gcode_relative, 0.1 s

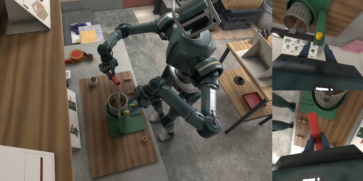R 498 -90 1062, -8 23 -97, 95 32 0, 22. L 486 203 1157, 58 -9 -81, 15 99 0, 45. Base. Camera 691 644 2050, -25 -49 -83, -92 39 5

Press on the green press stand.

T1 G91 G1 X-0.5 Y1.5 Z7.8 A-0.1 B-0.1 C-5.9 S0.0
T2 G91 G1 X0.7 Y-0.9 Z5.1
